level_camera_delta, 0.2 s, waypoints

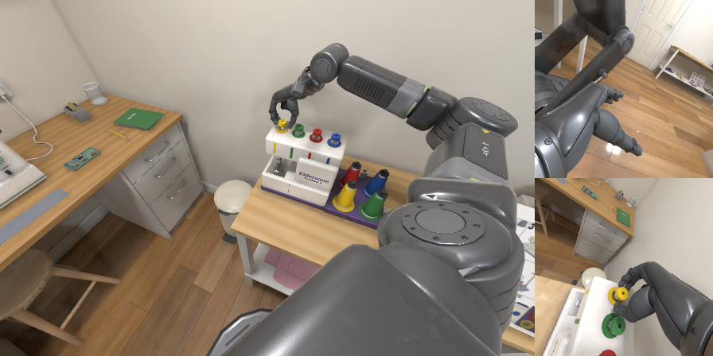R 54 393 568, 1 100 0, -79 1 61, 32, tips 15 23 124, 24 71 126, 6 70 125, -10 41 62, -21 39 57. L -219 879 -345, 12 47 -88, -99 3 -12, 96, tips 15 12 123, 21 -106 124, 4 -106 125, -13 -107 122, -28 -104 102. Base. Head -37 49. Camera 1418, 1 76 65, 100 -1 0

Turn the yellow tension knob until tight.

R500500501500448500499t500500500i500500500m500500500r500500502l500500502 L500500500 B500500500
